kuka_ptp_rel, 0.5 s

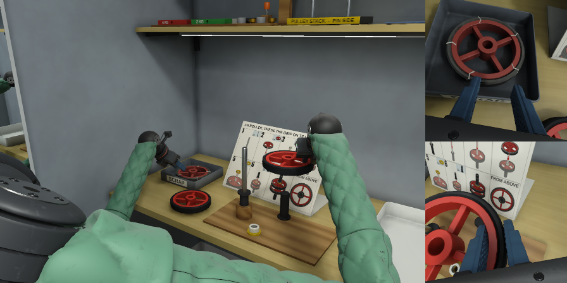R joints 57 28 -45 89 -125 68 2, 986 -84 264, 55 46 -69, 64 -77 0, 21. L joints 33 3 25 89 8 -79 154, 944 503 97, 70 0 -72, 0 -100 0, 41. Torso joints 779. Base. Camera 11 -597 680, 68 66 -31, 69 -72 -2

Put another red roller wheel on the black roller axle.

R: PTP_REL {A1 3.28, A2 -4.48, A3 -1.81, A4 3.85, A5 -3.56, A6 5.17, A7 8.01}
R: GRIP(0.9)
L: PTP_REL {A1 -8.63, A2 -4.29, A3 -1.49, A4 11.85, A5 3.45, A6 -2.57, A7 -2.97}
